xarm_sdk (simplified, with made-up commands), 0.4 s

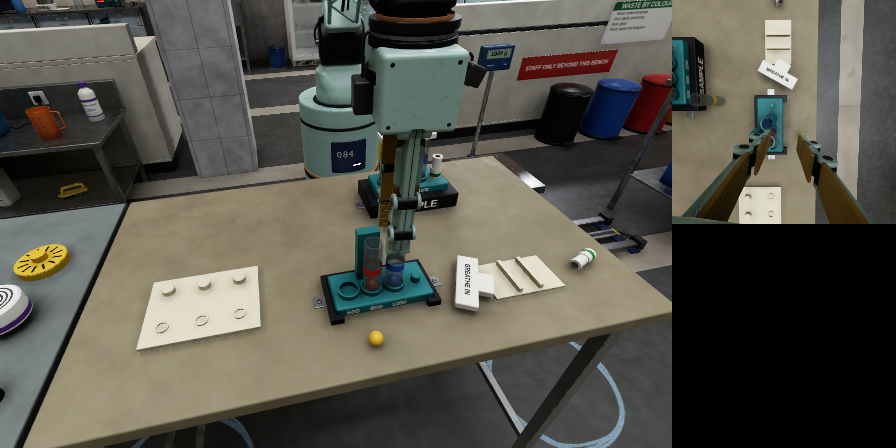R 856 -111 1055, 0 0 -100, 99 -14 0, 52. Base. Camera 1230 -269 1369, -77 15 -61, 21 98 -2
arm.set_servo_cartesian([855.5, -110.9, 1054.6, -179.9, 0.0, 81.7])
arm.set_gripper_position(250)
base.move(0.0, 0.0, 0.0)

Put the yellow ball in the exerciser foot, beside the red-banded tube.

arm.set_servo_cartesian([911.2, -146.5, 1006.5, -179.8, -0.1, 89.9])
base.move(-0.1, -0.1, 0.0)
